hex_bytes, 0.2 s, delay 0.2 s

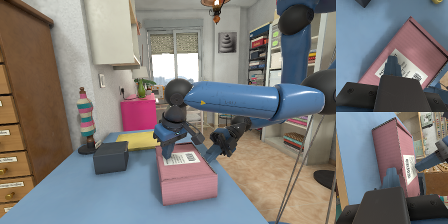R 119 275 494, -76 38 -53, -41 -91 -7, 0. L -18 237 476, -20 91 36, 79 -7 61, 0. Base. Camera 325, -1 20 98, 100 6 0

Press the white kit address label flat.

800800800800800800FFF7878D17F5800800800FFF800800800
